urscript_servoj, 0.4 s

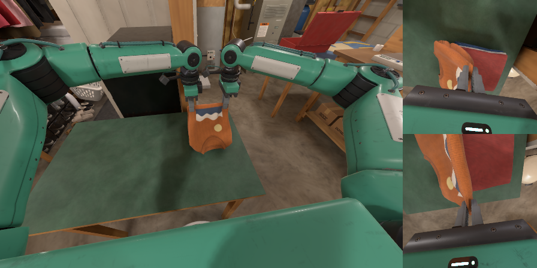R joints 96 40 -88 98 96 -95 -32, 603 -189 186, 0 1 -100, 100 1 0, 8. L joints 105 10 -100 82 106 -85 -20, 604 -41 187, 0 0 -100, 100 -1 0, 7. Torso joints 565. Base. Head -9 49. Camera 134 -13 553, 65 -10 -75, -15 -99 0
servoj([1.6829, 0.6986, -1.5380, 1.7062, 1.6751, -1.6536, -0.5643]) # right
rq_move(237) # right
servoj([1.8394, 0.1752, -1.7536, 1.4358, 1.8440, -1.4754, -0.3561]) # left
rq_move(238) # left
set_torso([0.565])
set_base([0.000, 0.000, 0.0000])
set_head([-0.1499, 0.8500])

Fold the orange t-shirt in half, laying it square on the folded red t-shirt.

servoj([1.6815, 0.6956, -1.5383, 1.6993, 1.6732, -1.6527, -0.5694]) # right
rq_move(240) # right
servoj([1.8368, 0.1750, -1.7539, 1.4296, 1.8421, -1.4755, -0.3609]) # left
rq_move(240) # left
set_base([0.000, 0.000, -0.0003])
set_head([-0.1509, 0.8501])
